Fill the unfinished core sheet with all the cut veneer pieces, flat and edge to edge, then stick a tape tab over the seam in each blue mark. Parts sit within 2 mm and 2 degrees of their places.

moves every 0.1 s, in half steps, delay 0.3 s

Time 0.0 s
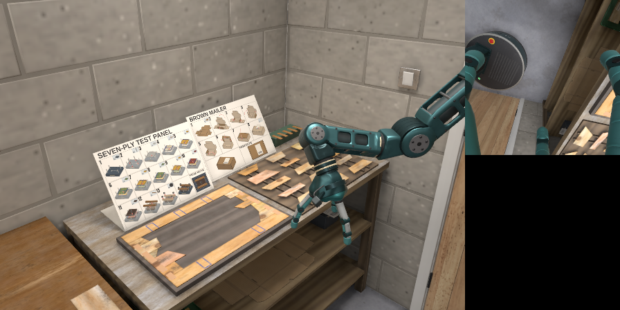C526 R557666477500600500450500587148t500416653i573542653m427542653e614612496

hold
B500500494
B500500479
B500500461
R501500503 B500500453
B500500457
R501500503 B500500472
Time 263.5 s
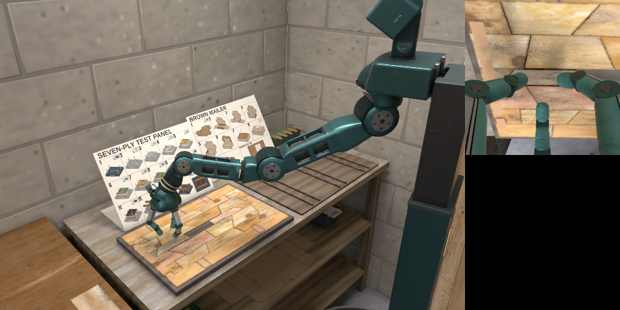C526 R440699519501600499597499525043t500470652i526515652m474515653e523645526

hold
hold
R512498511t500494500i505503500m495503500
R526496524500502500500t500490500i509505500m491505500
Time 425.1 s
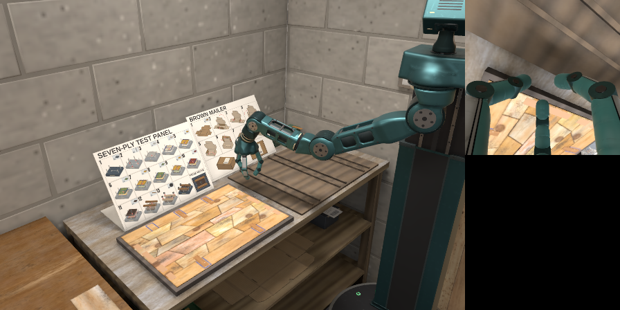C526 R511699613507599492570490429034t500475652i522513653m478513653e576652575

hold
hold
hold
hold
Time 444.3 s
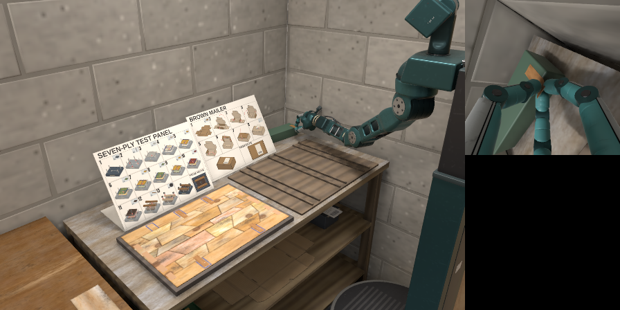C526 R577704744457557570534582454004t500489652i509505652m492505652e626671634

R500480500
R501472498
R504466493
R509462487
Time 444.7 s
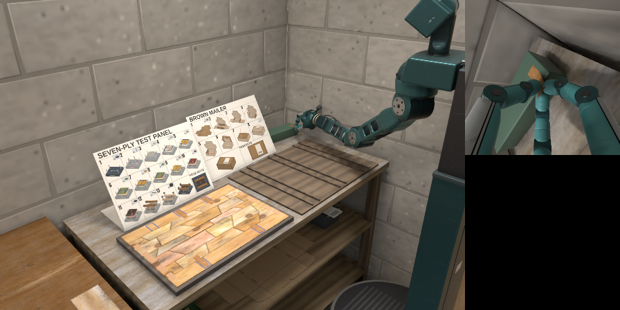C526 R577703744457557570534582454003t500489652i508505652m492505652e627672634

R515464480
R519472476
R515480479
R509490487
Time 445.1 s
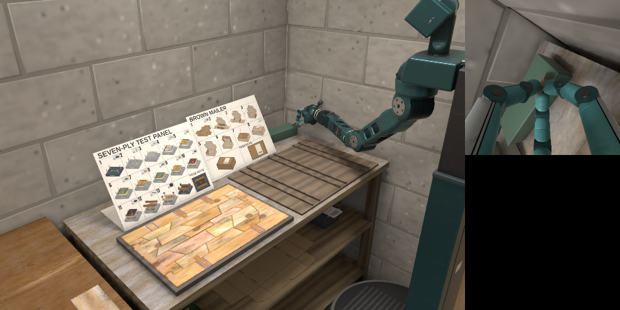C526 R579694742457557570534582454003t500489652i508505652m492505652e628676630

R504498493
hold
hold
R487494491502498501500
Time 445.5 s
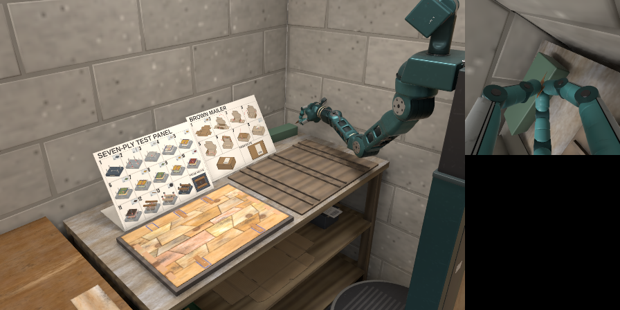C526 R582692739457557570534582454003t500489652i508505652m492505652e630679627

R472486484504494502500
R455468474512494504500
R445446467520496508500
R454426463527504514500
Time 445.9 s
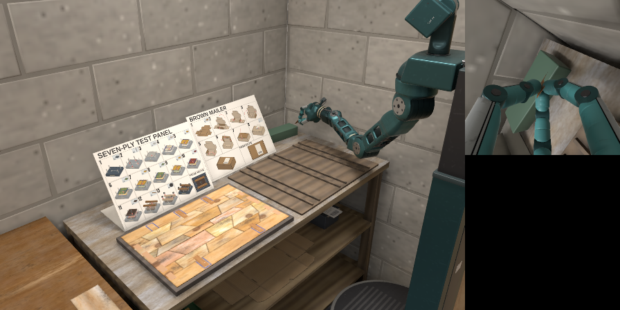C526 R579690737455556570534583456003t500489652i508505652m492505652e629680626

R474412464531514518500
R507412468528524521500
R539420473523530521500
R563428478520534522500
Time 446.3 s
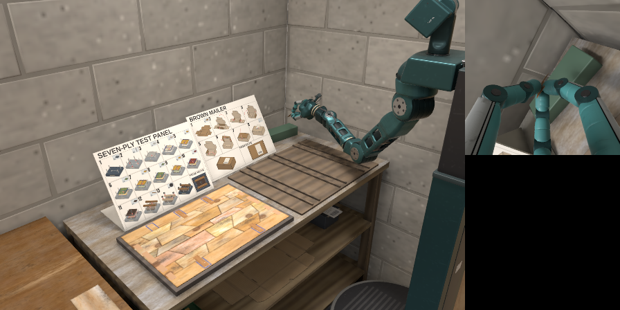C526 R570675730454537580525593472003t500489652i508505652m492505652e625684619

R580436480516536522500
R591450477511536522500
R599468474503538520500
R599492470491538518500
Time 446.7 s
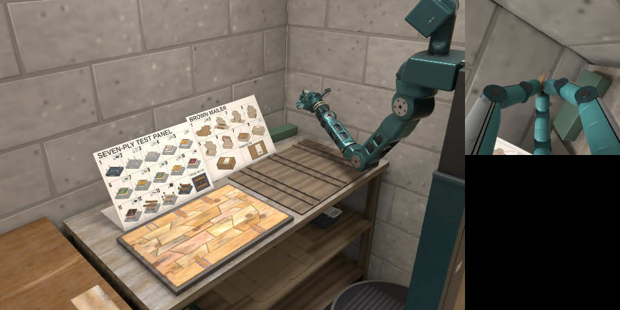C526 R582659725470519594504598482003t500489652i508505652m492505652e626689612

R593518462479536514500
R579542455469530509500
R564560450460522504500
R541566447455510500500
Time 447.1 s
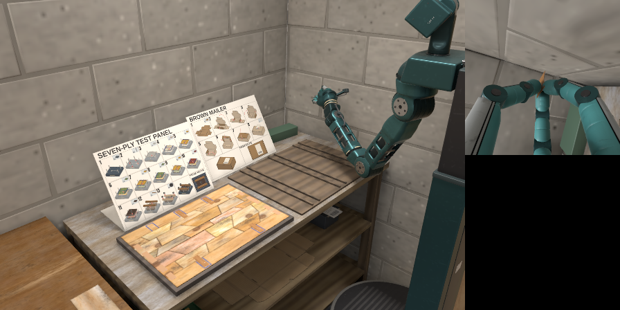C526 R604657719494521598486597478003t500489652i508505652m492505652e629693606

R522564448458502494500
R509548460470498493500
R503532472479496496500
R500514487487498498500
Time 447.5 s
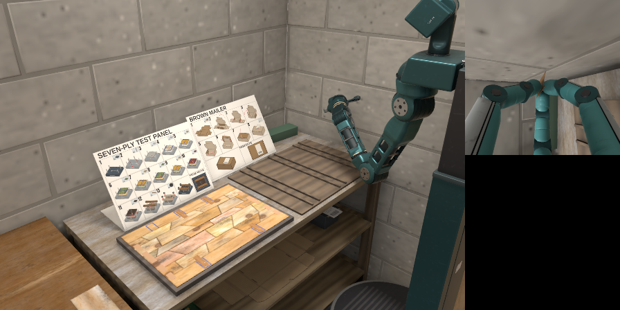C526 R613669709502546589482588455003t500489652i508505652m492505652e631695601

hold
hold
hold
B500500503
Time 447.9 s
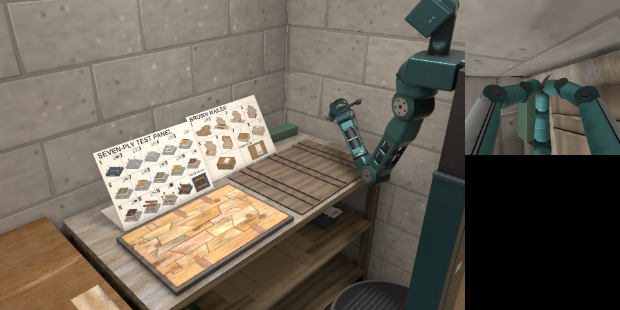C526 R614675703502558582486581443003t500489652i508505652m492505652e633696598

B500500509
B500500517
B500500524
R498500499 B500500530
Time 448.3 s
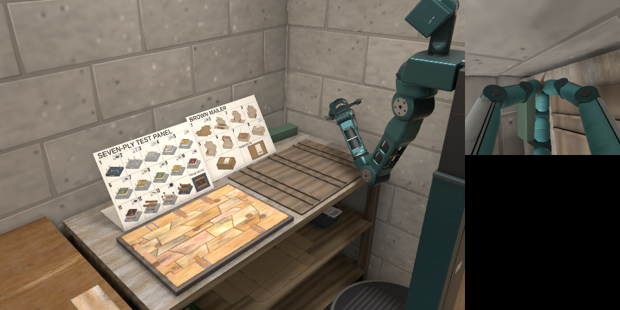C526 R613675703502558582486581443003t500489652i508505652m492505652e632696598

B500500536
B500500542
R498500499 B500500548
B500500554
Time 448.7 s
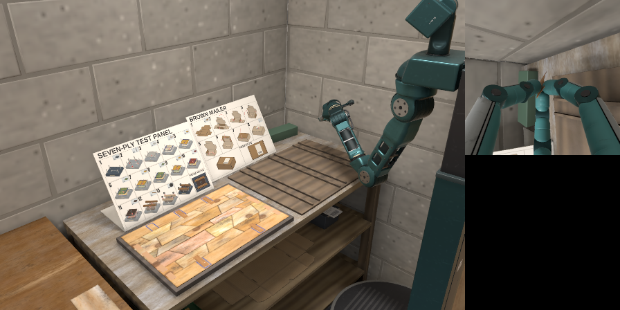C526 R600675698495558582491581442003t500489652i508505652m492505652e628696596

B500500558
B500500564
B500500568
B500500572
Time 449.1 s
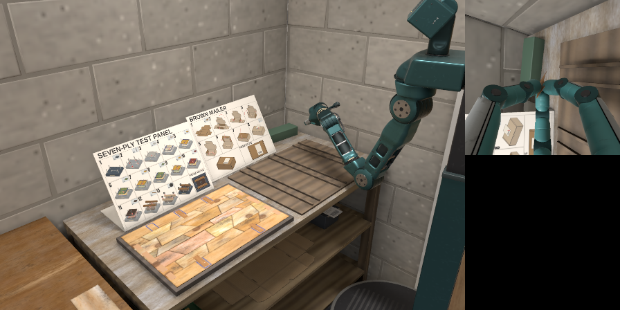C526 R578675687482558580500581441003t500489652i508505652m492505652e623696591

B500500575
B500500578
R499500497 B500500580
R499500497500498500500 B500500583
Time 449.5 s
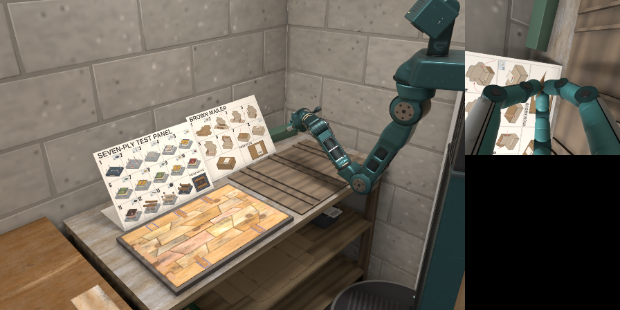C526 R552675667465558574513581443003t500489652i508505652m492505652e616696582

B500500584
B500500585
B500500586
B500500586
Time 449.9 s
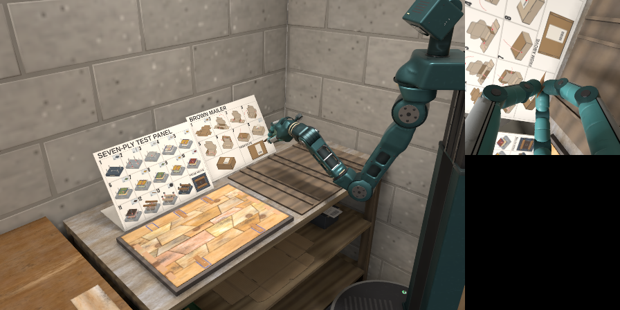C526 R529675637448558563527581448003t500489652i508505652m492505652e611696571

B500500585
B500500584
B500500582
B500500579
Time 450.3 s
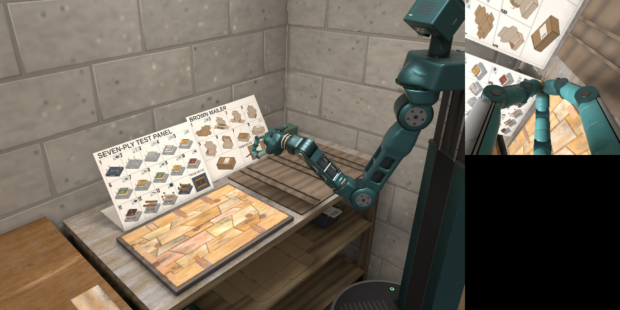C526 R512675602434558547539581456003t500489652i508505652m492505652e609696558

B500500577
B500500573
B500500569
R499500502 B500500564
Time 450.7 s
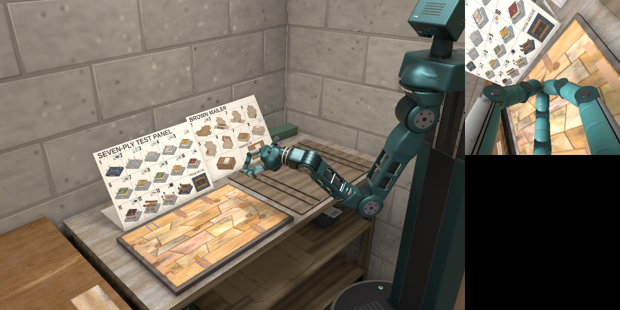C526 R506675570425558532548581466003t500489652i508505652m492505652e610696549

B500500560
B500500555
B500500550
B500500544
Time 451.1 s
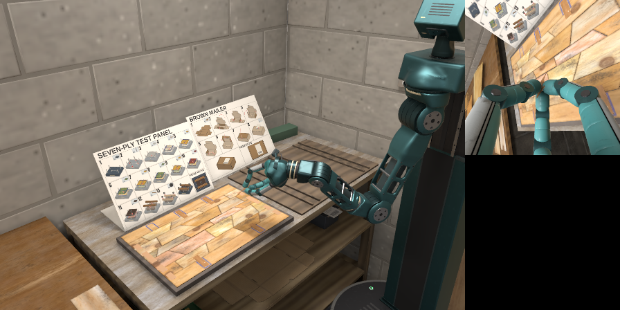C526 R507675538420558516554581476003t500489652i508505652m492505652e613696539

R501500503 B500500538
B500500531
B500500525
B500500518
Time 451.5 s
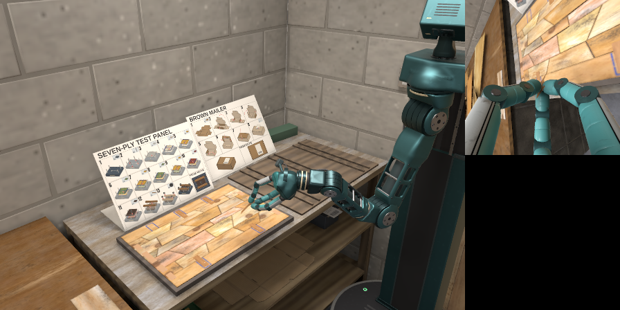C526 R511675515418558504557581485003t500489652i508505652m492505652e616696531

R499500502500502500500 B500500511
B500500505
B504500501
B512500500
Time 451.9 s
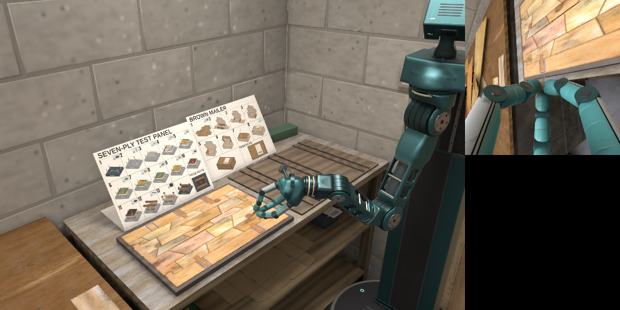C526 R514675507418558499557581488003t500489652i508505652m492505652e618696529

B521500499
B530500499
B538500499
B545500499
